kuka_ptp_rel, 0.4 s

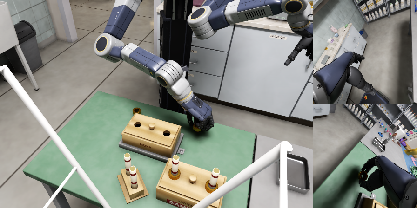R joints 33 44 -74 77 61 -59 -31, 517 -45 53, 0 0 -100, 46 89 0, 28, tips 15 25 124, 23 68 125, 6 68 125, -10 40 61, -21 40 56. L joints -43 66 65 98 -96 -94 51, 448 316 255, 4 -2 -100, 20 -98 3, 96, tips 15 12 123, 21 -106 124, 4 -106 125, -13 -107 122, -28 -104 102. Torso joints 656. Base. Camera 1086 -282 682, -74 11 -66, 14 99 1

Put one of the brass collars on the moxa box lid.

R: PTP_REL {A1 5.05, A2 7.55, A3 3.39, A4 1.09, A5 14.28, A6 -12.73, A7 -16.45}
R: GRIP(12.2)
R: SET_thumb({thumb_x 1.0, thumb_y 3.2, thumb_z -1.2})
R: SET_index({index_x 0.1, index_y -2.4, index_z -0.5})
R: SET_middle({middle_x -0.9, middle_y -1.3, middle_z -0.2})
R: SET_ring({ring_x 0.1, ring_y -0.1, ring_z -2.6})
R: SET_little({little_x -0.2, little_y 1.3, little_z -1.9})
L: PTP_REL {A1 0.11, A2 0.16, A3 -0.12, A4 -0.05, A5 -0.12, A6 -0.06, A7 -0.12}
SET_torso({t1 -1.2})
